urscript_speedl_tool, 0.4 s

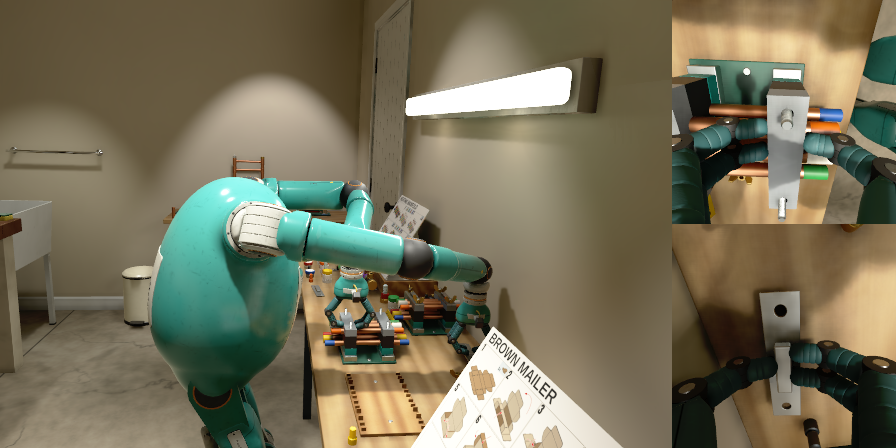R 382 590 1290, -1 100 0, -100 -1 1, 9, tips 0 -14 129, 12 12 130, -12 12 130. L 55 527 1292, 0 100 6, -100 1 -10, 27, tips 0 24 129, 12 -20 131, -12 -20 131. Base. Camera 607, 1 19 98, 100 -3 0

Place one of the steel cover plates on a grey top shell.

speedl(in_tool([-0.016, 0.091, -0.115, 0.01, 0.01, 0.95]), a=5) # right
rq_move(255) # right
set_thumb([0.000, 0.000, 0.000]) # right
set_index([0.000, 0.000, 0.000]) # right
set_middle([0.000, 0.000, 0.000]) # right
speedl(in_tool([0.001, 0.000, -0.016, 0.00, 0.00, 0.00]), a=5) # left
rq_move(181) # left
set_thumb([0.000, 0.011, 0.002]) # left
set_index([0.000, -0.010, 0.000]) # left
set_middle([0.000, -0.012, 0.001]) # left
set_base([0.000, 0.000, 0.000])
